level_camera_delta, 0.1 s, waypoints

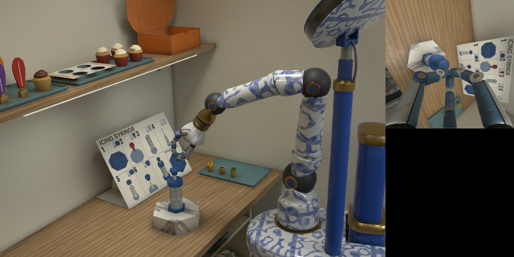R -81 668 1537, -54 81 20, -17 -34 93, 3, tips 0 -10 145, 7 4 145, -8 5 145. Camera 940, -2 35 94, 100 4 0

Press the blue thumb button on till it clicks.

R491510503500501500498t500500501i499500501m501500500
